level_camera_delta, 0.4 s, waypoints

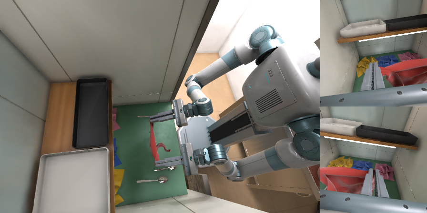R 52 755 260, -89 44 -12, -14 0 99, 7. L 81 755 47, -91 41 -12, -14 0 99, 2. Base. Camera 1850, 11 91 40, 99 -12 0

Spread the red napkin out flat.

R500500500500500500498 L500500500500500500501
